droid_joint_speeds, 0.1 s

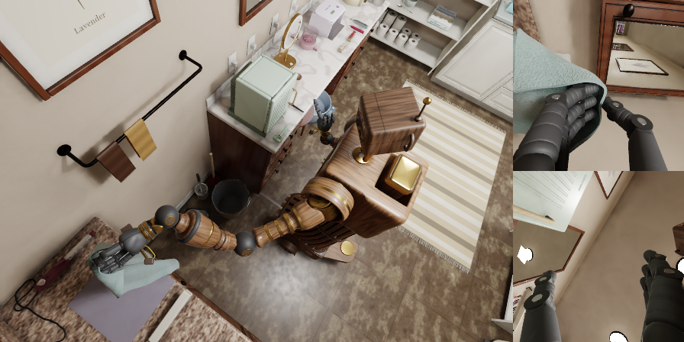R joints -40 16 136 13 58 -47, 314 -254 1057, 44 9 90, -75 58 31, 126, tips 0 -75 145, 23 74 147, 0 74 147, -23 74 147. L joints 53 57 72 -24 -65 -137, 553 873 1249, 25 97 0, 0 0 100, 5, tips 0 12 145, 23 -9 146, 0 -11 147, -23 -9 147. Torso joints 620. Camera 197 712 2105, 16 -40 -90, -82 -56 10

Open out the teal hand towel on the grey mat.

[0.00, 0.00, 0.00, 0.00, 0.00, 0.00, 0.00, 0.000, 0.000, 0.000, 0.000, 0.000, 0.000, 0.000, 0.000, 0.000, 0.000, 0.000, 0.000, 0.20, -0.07, -0.31, -0.11, 0.24, -0.04, 0.98, 0.000, 0.000, 0.000, 0.000, 0.000, 0.000, 0.000, 0.000, 0.000, 0.000, 0.000, 0.000, 0.000]
